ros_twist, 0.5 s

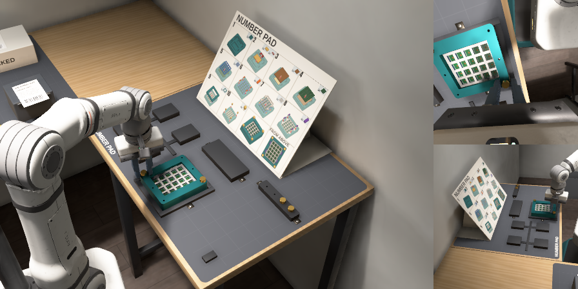R 293 260 49, 0 0 -100, -100 -1 0, 21. Camera 134 -634 985, 27 67 -69, 93 -38 0

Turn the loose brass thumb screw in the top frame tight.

twist: {linear: {x: 0.000, y: 0.000, z: 0.000}, angular: {x: 0.00, y: 0.00, z: 2.09}}
gripper: {position: 0.021}
